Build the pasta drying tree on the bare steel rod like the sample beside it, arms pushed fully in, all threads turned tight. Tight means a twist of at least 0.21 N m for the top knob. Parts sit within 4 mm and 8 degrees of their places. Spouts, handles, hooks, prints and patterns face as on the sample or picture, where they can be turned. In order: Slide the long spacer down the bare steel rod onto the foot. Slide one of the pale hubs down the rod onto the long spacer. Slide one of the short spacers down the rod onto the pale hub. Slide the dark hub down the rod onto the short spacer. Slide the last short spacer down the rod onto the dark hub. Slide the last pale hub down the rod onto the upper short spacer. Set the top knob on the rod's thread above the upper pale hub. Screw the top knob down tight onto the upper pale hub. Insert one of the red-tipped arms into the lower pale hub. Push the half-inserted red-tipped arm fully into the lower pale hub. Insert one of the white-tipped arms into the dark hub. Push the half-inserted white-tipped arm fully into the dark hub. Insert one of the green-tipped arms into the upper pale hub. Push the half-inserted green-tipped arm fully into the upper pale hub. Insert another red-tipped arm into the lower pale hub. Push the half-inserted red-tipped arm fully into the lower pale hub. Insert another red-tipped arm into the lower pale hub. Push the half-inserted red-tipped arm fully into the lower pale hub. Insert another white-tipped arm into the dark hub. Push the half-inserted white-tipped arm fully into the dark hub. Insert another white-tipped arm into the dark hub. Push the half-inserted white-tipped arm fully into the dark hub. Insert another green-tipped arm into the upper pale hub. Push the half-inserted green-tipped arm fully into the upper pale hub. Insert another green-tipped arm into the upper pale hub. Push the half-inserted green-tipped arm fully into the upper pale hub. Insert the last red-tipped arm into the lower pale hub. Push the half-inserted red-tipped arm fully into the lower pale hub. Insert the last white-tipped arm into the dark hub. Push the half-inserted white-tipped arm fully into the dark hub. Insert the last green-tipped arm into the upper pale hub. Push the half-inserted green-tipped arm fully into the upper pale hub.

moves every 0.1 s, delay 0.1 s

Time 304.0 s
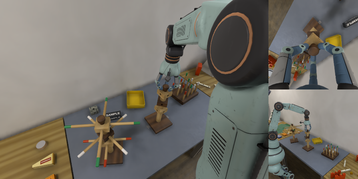C542 R540599370501600500435501576030t500477647i521512647m481511647e539509287 E471542

R500500500500553500500t500517493i479488489m518488489
R500500500500554500500t500524488i471484481m526483481
R500500500500554500500m526483481
R500500500500554500500t500517492i478489488m519487488
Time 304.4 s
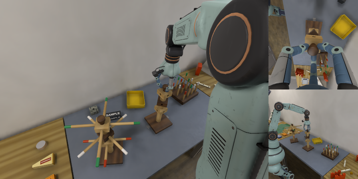C542 R540599370501600500501500600026t500478646i519510646m484511646e539509287 E471542

R500500500501555500500t500516493i480490489m517487489
R500500500501555500500i479491489
R500500500500555500500t500517492i477491488m518485488
R500500501500554500500t500519491i474490485m520483486
